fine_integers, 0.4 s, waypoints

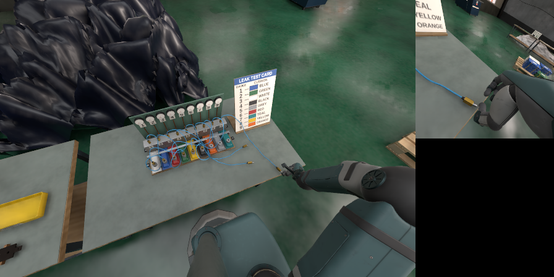R 471 310 848, -15 20 -97, 96 25 -10, 9, tips 18 30 107, 18 65 108, 6 43 74. Base. Head 70 60. Camera -37 236 1643, 17 47 -87, 94 -34 0
47082,30958,84844,-17822,-22876,-923,936,1754,2951,10657,1792,6463,10806,636,4310,7419,0,0,0,12264,10464

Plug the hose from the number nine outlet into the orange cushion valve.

46383,33375,79817,-17237,-23316,-777,943,1750,2972,10688,1789,6477,10813,635,4311,7430,-4,0,3,12258,10463
